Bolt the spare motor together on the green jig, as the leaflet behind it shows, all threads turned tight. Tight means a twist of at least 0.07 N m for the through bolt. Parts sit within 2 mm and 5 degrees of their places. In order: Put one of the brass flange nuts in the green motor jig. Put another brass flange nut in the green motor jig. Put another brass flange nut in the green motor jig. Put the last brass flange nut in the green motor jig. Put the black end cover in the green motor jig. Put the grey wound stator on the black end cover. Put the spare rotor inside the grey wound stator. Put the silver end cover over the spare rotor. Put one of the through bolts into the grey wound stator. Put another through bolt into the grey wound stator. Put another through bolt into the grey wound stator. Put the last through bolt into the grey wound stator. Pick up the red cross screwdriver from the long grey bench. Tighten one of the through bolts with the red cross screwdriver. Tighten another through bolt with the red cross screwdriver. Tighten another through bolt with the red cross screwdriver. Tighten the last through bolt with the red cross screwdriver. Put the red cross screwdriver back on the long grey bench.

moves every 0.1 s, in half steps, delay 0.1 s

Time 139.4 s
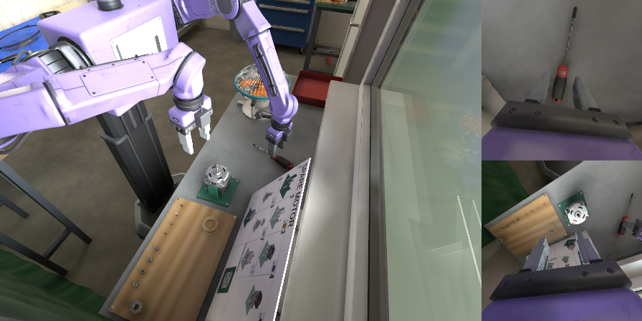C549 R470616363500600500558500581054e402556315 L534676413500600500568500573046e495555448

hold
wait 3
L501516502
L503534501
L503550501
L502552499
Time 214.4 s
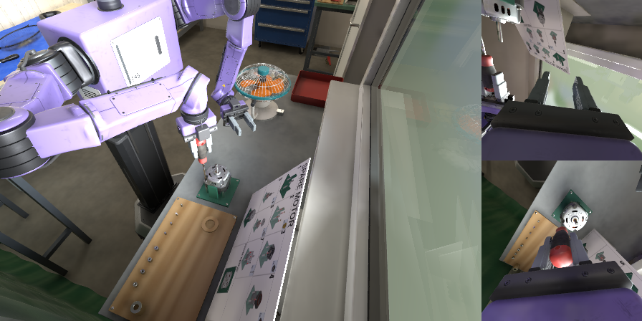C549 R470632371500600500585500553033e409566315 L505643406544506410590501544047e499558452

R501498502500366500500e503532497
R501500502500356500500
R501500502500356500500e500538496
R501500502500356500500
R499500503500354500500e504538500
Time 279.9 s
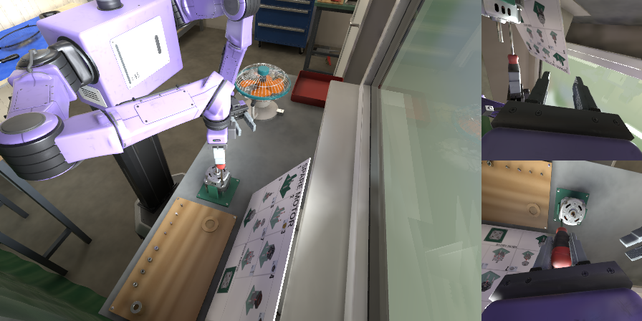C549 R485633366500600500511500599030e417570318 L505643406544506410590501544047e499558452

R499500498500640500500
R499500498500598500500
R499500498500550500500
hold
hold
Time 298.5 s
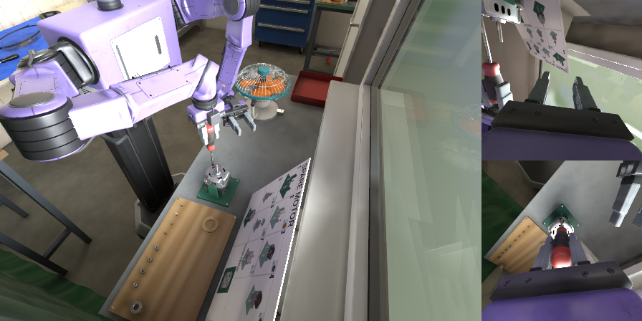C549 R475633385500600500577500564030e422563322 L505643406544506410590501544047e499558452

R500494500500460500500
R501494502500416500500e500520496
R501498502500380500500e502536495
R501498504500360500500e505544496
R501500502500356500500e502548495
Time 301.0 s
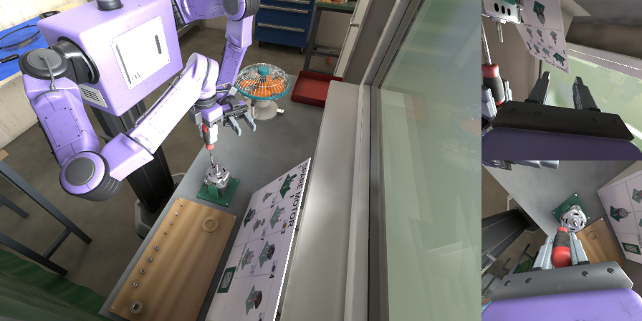C549 R475632385500600499575500434030e422601325 L505643406544506410590501544047e499558452

R498506501500568500500
R496502501500616500500
R499500503500640500500e500446483
R499500503501646502500
R501500502501648502500e503454492
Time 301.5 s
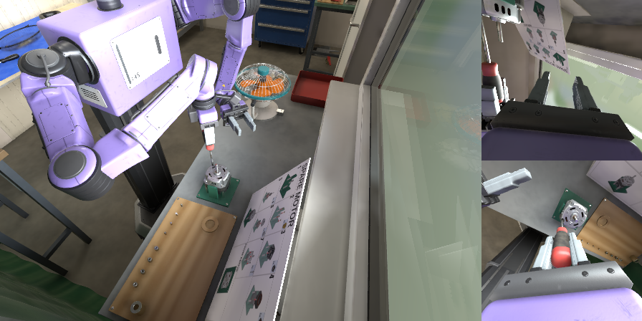C549 R475633385501600500523500403030e422595322 L505643406544506410590501544047e499558452

R501500502501648502500
R501500502498648501500e505456496
R501500504498648501500
R501502502498648501500e503454497
R503502501500648500500e501456497
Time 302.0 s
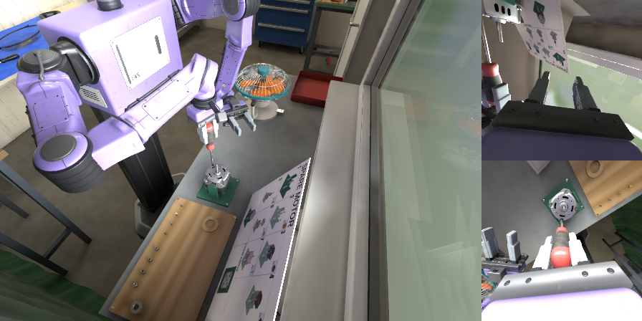C549 R475633386500600500422500437030e422584320 L505643406544506410590501544047e499558452

R502500499500648500500e500462500
R502500499500650500500
R502502499500650500500e501456502
R502502499501648502500
R502500499501648502500e502460506
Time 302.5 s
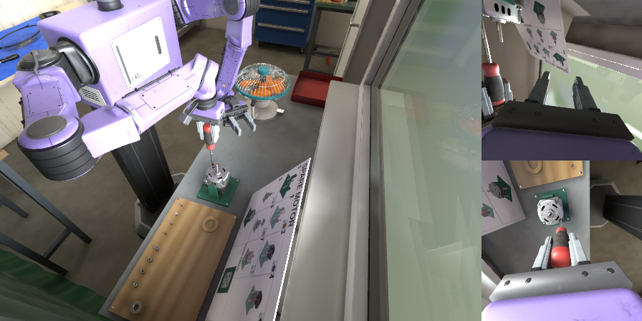C549 R475633386500600500410500543030e423574320 L505643406544506410590501544047e499558452

R501500497500648500500
R501502497500648500500e501460508
R501502497500648500500
R499502498498648501500e499456509
R499502498498650501500
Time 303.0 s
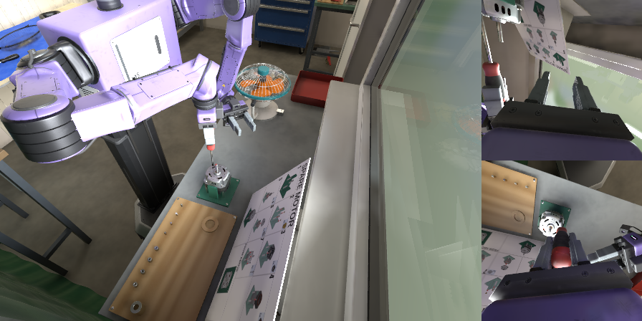C549 R476633385500600500499500600030e422565322 L505643406544506410590501544047e499558452

R499502498500650500500e498456511
R499502496500622500500
R499502498500574500500
hold
hold
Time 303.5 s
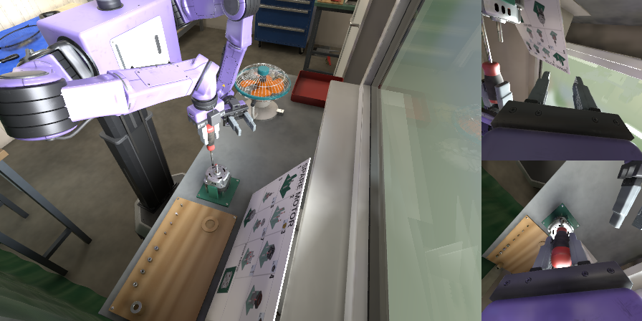C549 R475633385500600500577500564030e422555324 L505643406544506410590501544047e499558452

hold
hold
R500498500500490500500
R500494500500476500500
R500494500500436500500e499524492
R501494502500396500500
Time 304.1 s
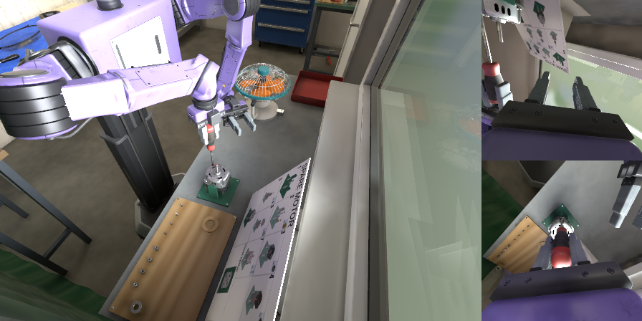C549 R475632385500600500574500567030e422555324 L505643406544506410590501544047e499558452

R501498502500366500500e501548485
R501498502500356500500
R501500502500354500500e505550492
R501500504500354500500
R500500504500354500500e503552492
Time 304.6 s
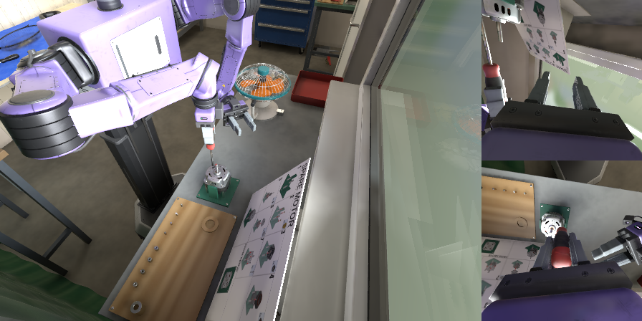C549 R476632385500600500492500600030e422564322 L505643406544506410590501544047e499558452

R499500503500354500500
R496500501500354500500e500550494
R498500501500354500500
R496500501500354500500e500548496
R498498501500354500500
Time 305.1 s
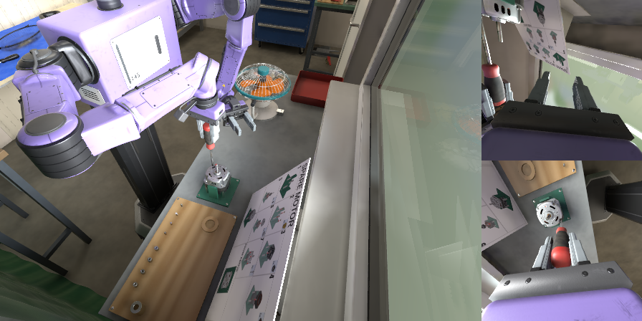C549 R475632386500600500407500537030e423574321 L505643406544506410590501544047e499558452

R496500501500354500500e497550499
R497498499500354500500
R497500499502354499500e496548501
R497500499502354499500
R497500499500354500500e498550505
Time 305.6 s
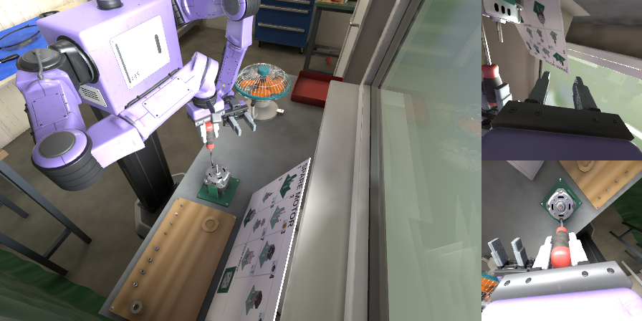C549 R475632386500600500425500434030e423584321 L505643406544506410590501544047e499558452

R499498496500352500500
R499500498500352500500e497552508
R501500497500354500500
R502500499500354500500e499556513
R501500497500362500500
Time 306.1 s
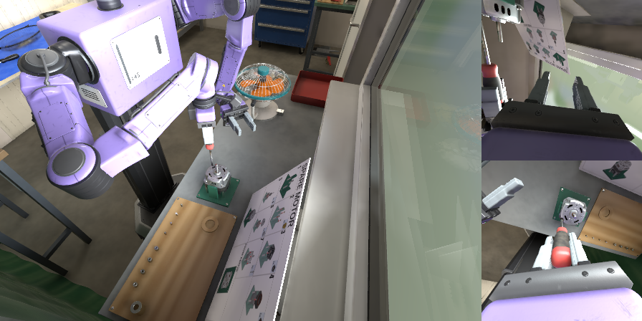C549 R475632385500600500526500403030e422594322 L505643406544506410590501544047e499558452

R501504497500402500500
R500506500500458500500
R499506503500536500500
R499504503500596500500e498474488
R498502501500632500500
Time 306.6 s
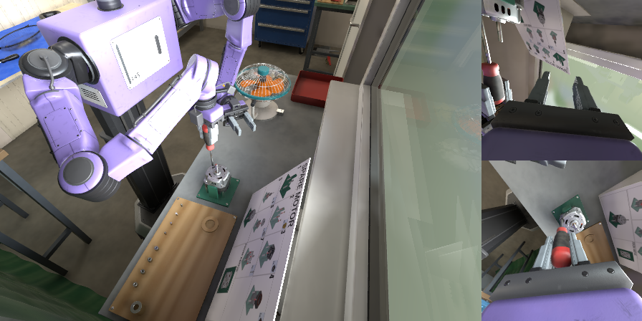C549 R475633385500600500574500433030e422600324 L505643406544506410590501544047e499558452

R499502503500646500500e499456485
R499502503500648500500
R499500503501648502500e503452492
R501500502501648502500e501456491
R501500502501648502500
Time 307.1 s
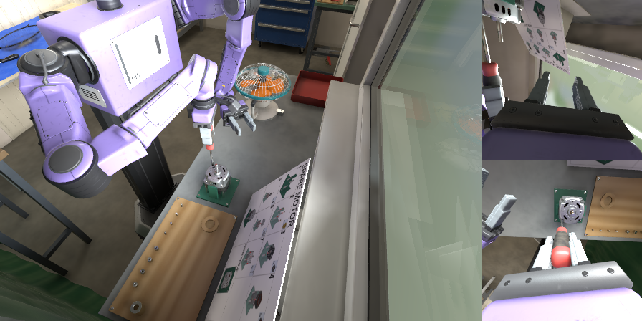C549 R475633385501600500478500402030e422590321 L505643406544506410590501544047e499558452

R501502502501650502500e503454497
R501502502500650500500e504458500
R503500501498648501500
R503500501501648502500e503458501
R504502499501648502500
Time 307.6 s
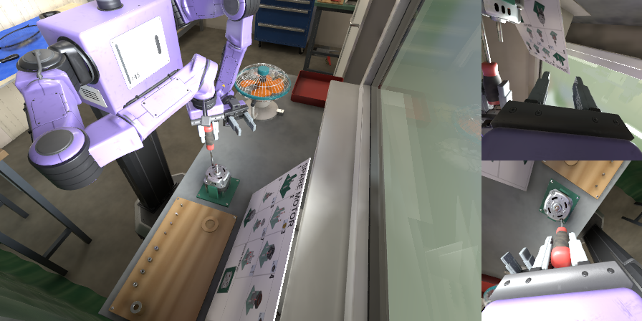C549 R475633386501600500403501478030e423580320 L505643406544506410590501544047e499558452

R502502499501648502500e501458502
R502502499500648500500
R501502497500648500500e500458504
R501502497500648500500e500460506
R501502497500648500500
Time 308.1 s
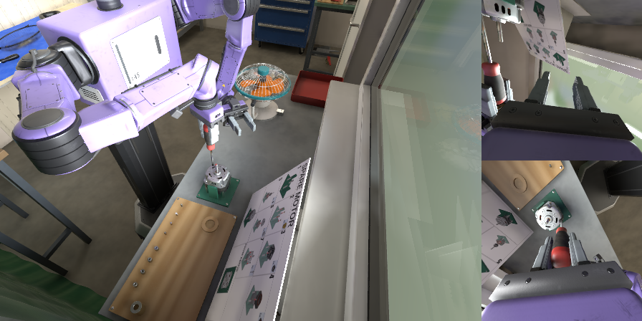C549 R475633386500600500437500578030e423570321 L505643406544506410590501544047e499558452

R501502497500650500500e499456509
R499502498500650500500
R499502498500648500500e501458513
R499502498500640500500
R499502498500598500500e498474507
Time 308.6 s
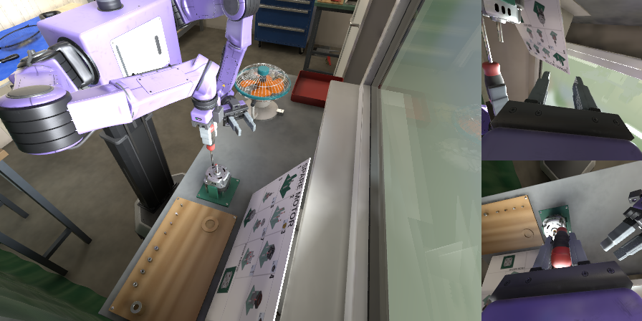C549 R476633385500600500533500594030e422560323 L505643406544506410590501544047e499558452

R499502498500552500500
hold
hold
hold
R500498500498490501500
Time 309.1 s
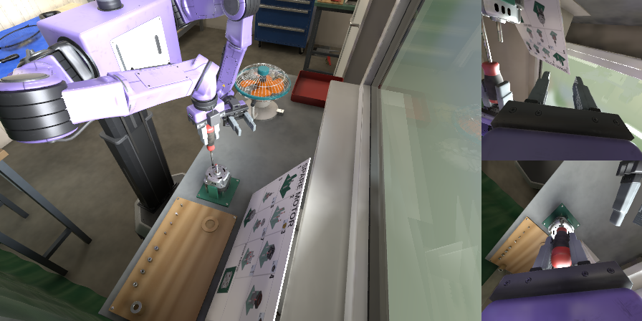C549 R475633385500600500578500562030e422556324 L505643406544506410590501544047e499558452

R500494500498476501500
R501494502500436500500e502520495
R501494502500394500500
R501498502500366500500e505546490
R501498502500356500500
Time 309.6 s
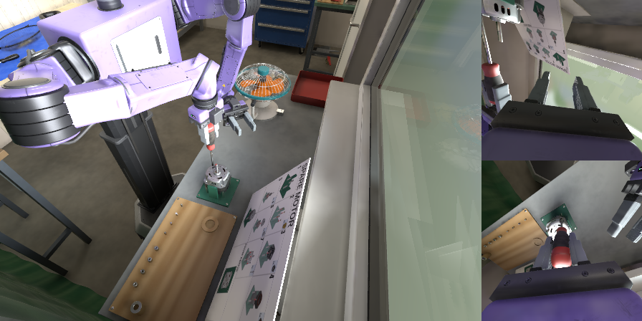C549 R476632385500600500554500584030e422559323 L505643406544506410590501544047e499558452

R501500502500354500500e503550490
R501500502500354500500e504546494
R499500503500354500500e501552491
R499500503500354500500
R497500503500354500500e500548494
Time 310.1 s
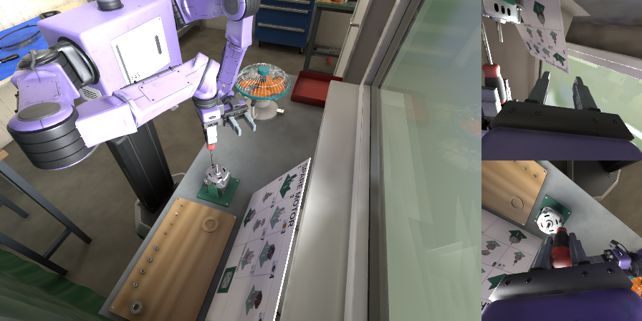C549 R476632386500600500460500592030e423569321 L505643406544506410590501544047e499558452

R496500501500354500500
R496500501500354500500e499546498
R497500499500354500500
R498500501500354500500e501548502
R497498499500354500500
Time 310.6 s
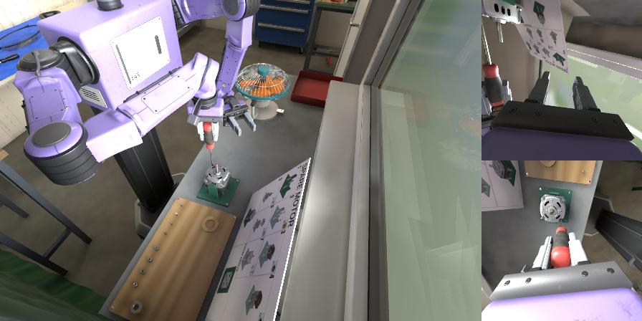C549 R475632386500600500400500494030e423579320 L505643406544506410590501544047e499558452

R497500499500354500500e496552501
R497500499502354499500
R497500499502354499500e496550506
R499500498500352500500
R499500498500352500500e500548511
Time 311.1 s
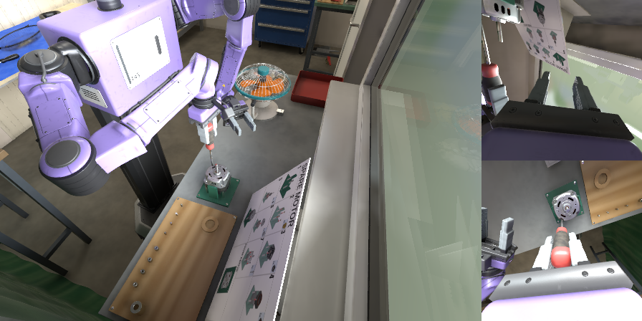C549 R475632385500600500460500408030e422589321 L505643406544506410590501544047e499558452

R501500497500354500500
R501500497500354500500e499552515
R501500497500362500500
R500504500500402500500
R500506500500458500500
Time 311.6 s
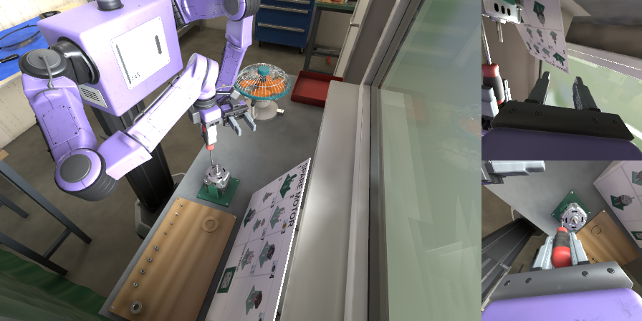C549 R475632385500600499564500423030e422599324 L505643406544506410590501544047e499558452

R499506503500536500500e496498495
R498504501500596500500
R498502501500632500500e502460489
R498500501500646500500
R499500503500648500500e502454489
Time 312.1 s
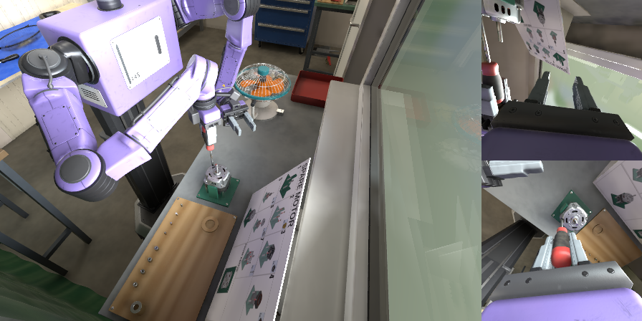C549 R475633385500600500543500410030e422598323 L505643406544506410590501544047e499558452

R501500502501648502500
R501500502501648502500e504456494
R501500502501648502500
R501500502498648501500e506456498
R501500502498648501500
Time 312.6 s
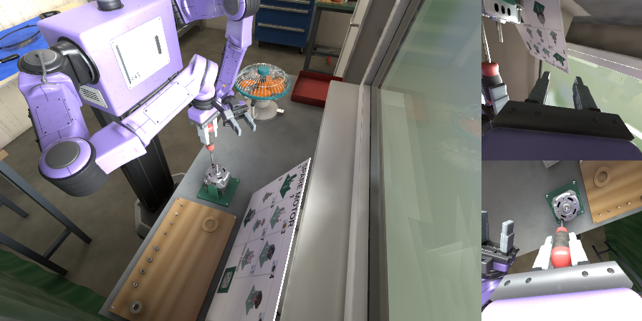C549 R475633386500600500438500422030e422587321 L505643406544506410590501544047e499558452

R503500501499648503500e503454497
R503500501501648502500e501458497
R502502499501648502500
R502502499500648500500e501454502
R502502499500650500500e501456504
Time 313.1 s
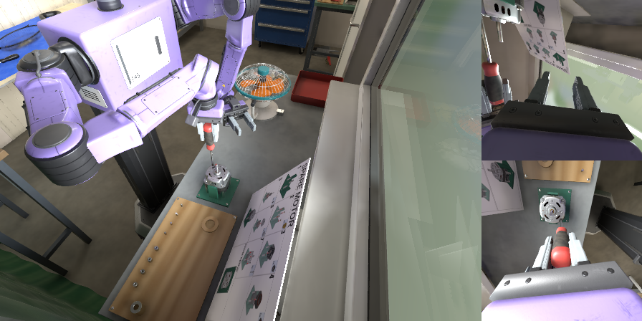C549 R475633386500600500402500522030e423577320 L505643406544506410590501544047e499558452

R502500499498650501500
R501502497500650500500e500456506
R501502497500648500500e497460503
R500502496500648500500
R499500496500648500500e499458509
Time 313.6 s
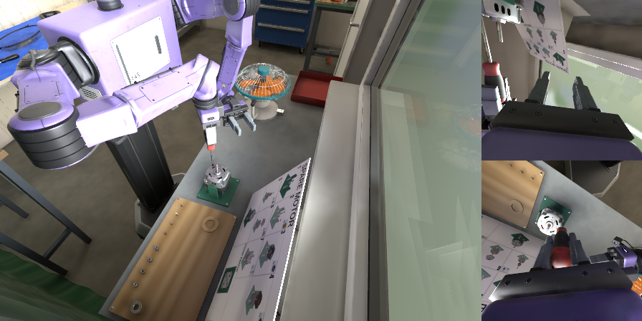C549 R476633386500600500478500598030e423567321 L505643406544506410590501544047e499558452

R499502496500648500500
R499502498498640501500e500460511
R499502498499598503500
R499500498500552500500
R499500498500516500500
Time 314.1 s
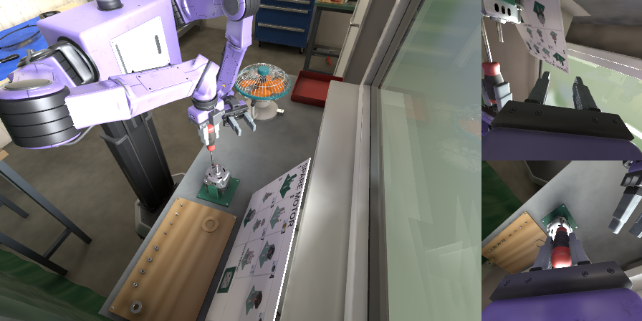C549 R476633385500600500573500569030e422558323 L505643406544506410590501544047e499558452

hold
hold
R500496500498492501500
R500494500498476501500
R501494502498436501500e502516495
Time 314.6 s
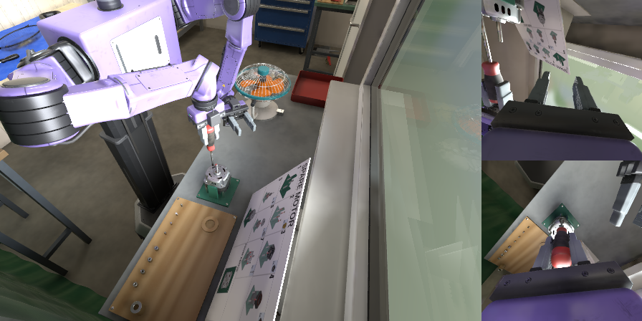C549 R475633385500600500577500564030e422558323 L505643406544506410590501544047e499558452

R501496502500396500500
R501498504500368500500e502544489
R501498502500358500500
R501500502500354500500e503548492
R499500503500354500500e501548491
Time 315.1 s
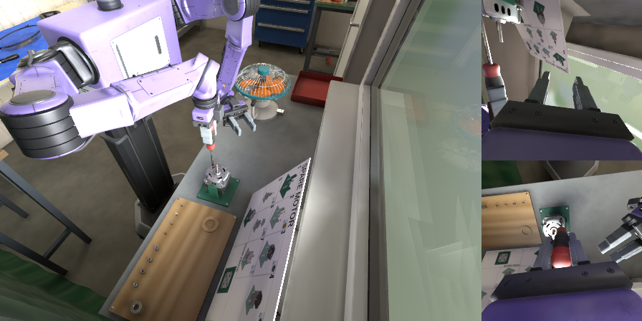C549 R476632385500600500514500599030e423564322 L505643406544506410590501544047e499558452

R499500503500354500500
R499500503500354500500e500544494
R499500503500354500500e500548496
R497500503500354500500
R496500501500354500500e500546500
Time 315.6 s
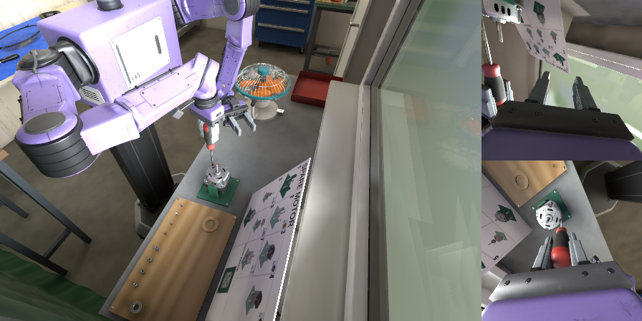C549 R475632386500600500418500557030e423574321 L505643406544506410590501544047e499558452

R496500501500354500500
R497500499500354500500e498546501
R497500499500354500500e499548503
R497500499500354500500
R497498499500354500500e498548505
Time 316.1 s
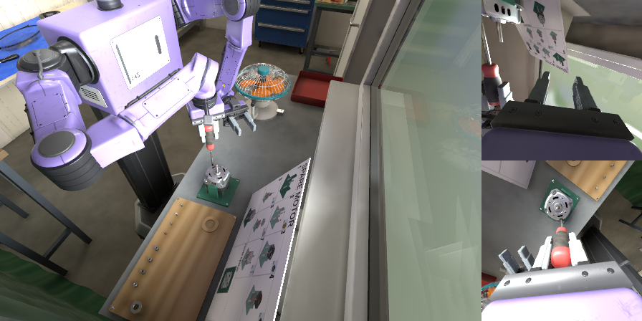C549 R475632386500600500412500452030e423584321 L505643406544506410590501544047e499558452

R499498498500354500500
R499500498500354500500e497552508
R499500498500354500500
R499500498500352500500e499554513
R499500498500352500500
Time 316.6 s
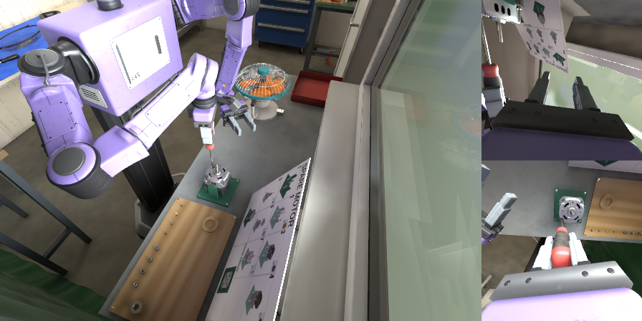C549 R475632385500600500503500400030e422594322 L505643406544506410590501544047e499558452

R501502497500362500500
R502504499500404500500
R500506500500458500500e498504501
R498506501500534500500
R498504501500594500500e499460485
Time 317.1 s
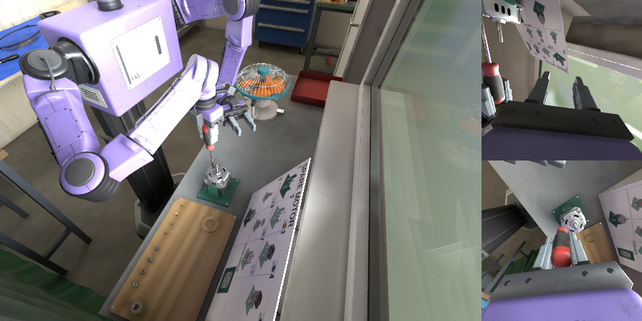C549 R475632385500600500577500436030e422602324 L505643406544506410590501544047e499558452

R498502501500634500500
R499500503500646500500e501452487
R499500503500648500500
R501500502501648502500e504456494
R501500502501648502500
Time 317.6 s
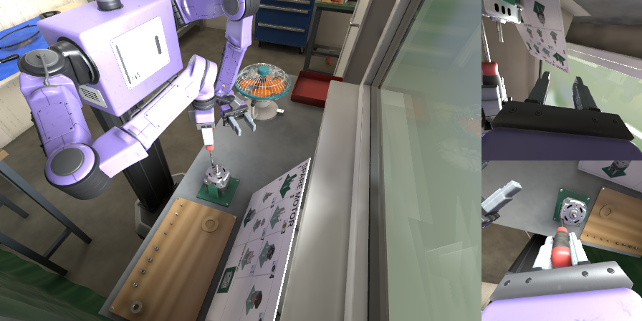C549 R475633385501600500500500400030e422592321 L505643406544506410590501544047e499558452

R501500502501648502500e502454495
R501500502498648501500e506454498
R501500502499648503500
R503500501499648503500e504456500
R503500501501648502500
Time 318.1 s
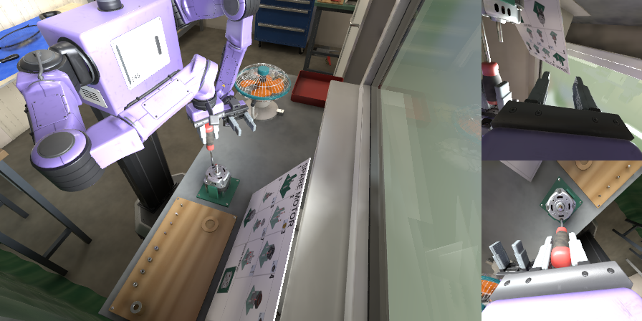C549 R475633386500600500410500456030e423582320 L505643406544506410590501544047e499558452

R502500499500648500500e500460500
R502502499500648500500
R502500499500648500500e502458506
R502500499501648502500e500458504
R501500497501648502500
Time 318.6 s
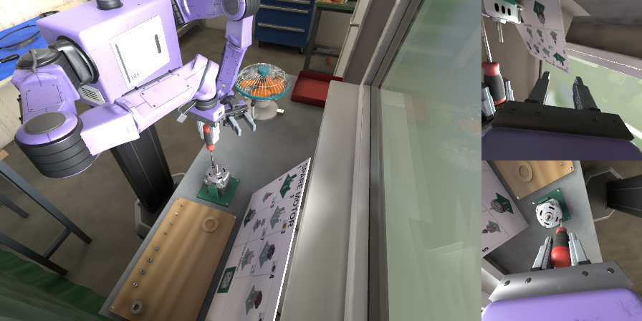C549 R475633386500600500421500562030e423572321 L505643406544506410590501544047e499558452

R501502497501650502500e498456507
R499500498500650500500e499456509
R499500498498648501500
R499500498498648501500e500458511
R499502496501640502500
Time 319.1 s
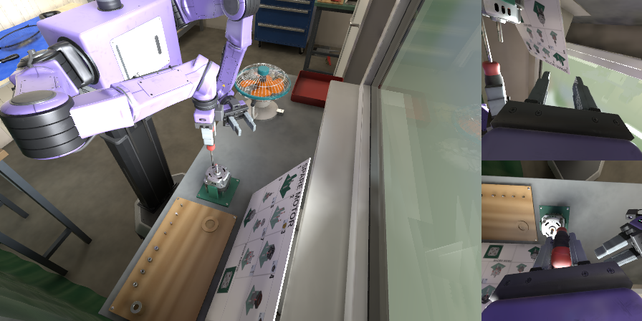C549 R476633385500600500522500598030e423562322 L505643406544506410590501544047e499558452

R499500496500600500500
hold
hold
R500500500
hold
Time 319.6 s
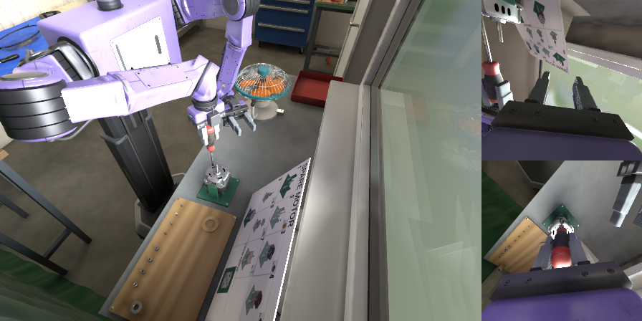C549 R475633385500600500577500564030e422556324 L505643406544506410590501544047e499558452

hold
R500498500500492500500
R500494500500478500500
R500494500500438500500e502522495
R501494502500396500500
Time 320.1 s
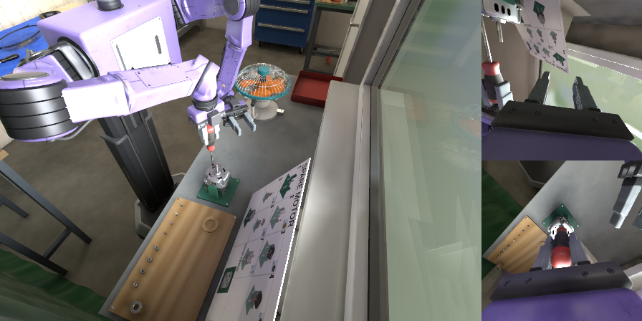C549 R475633385500600500576500565030e422556324 L505643406544506410590501544047e499558452

R501498504500368500500e504546488
R501498504500358500500
R501500502500356500500e502550489
R499500503500354500500
R499500503500354500500e501550491
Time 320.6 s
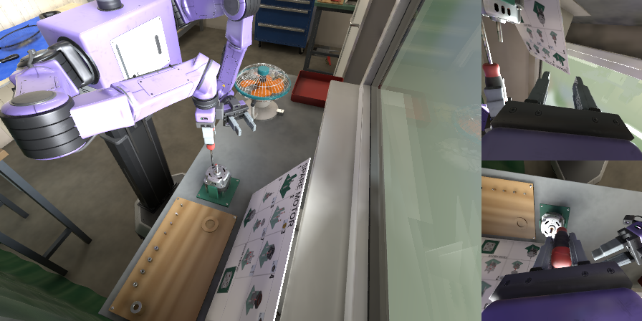C549 R476632385500600500492500600030e423564322 L505643406544506410590501544047e499558452

R499500503500354500500
R499500503500354500500e500546494
R498500501500354500500e501546497
R496500501500354500500
R496500501500354500500e497546499 Le500498500
